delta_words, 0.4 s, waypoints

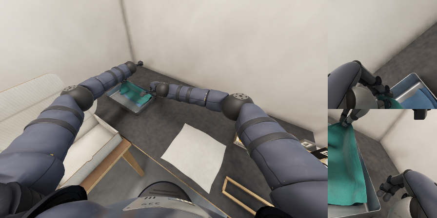R -67 504 560, -10 95 28, -30 -30 90, 37, tips 15 21 125, 24 73 125, 6 73 126, -10 40 66, -22 39 59. L -297 476 666, -21 96 16, 75 26 -60, 0, tips 14 -38 124, 25 -48 125, 6 -50 125, -10 -43 56, -22 -42 51. Base. Head 5 50. Camera 1437, 0 77 64, 100 0 0

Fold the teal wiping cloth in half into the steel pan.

R right 51 up 17 near 37 tipnear 8 cw 5 tipright 2 open 10t500495500i500505500m500505500r500500500l500500499 L left 3 away 1 tipaway 1 cw 2 tipleft 2t503481493i496509496m499509495r500500500l500500500 B500500500 E501500
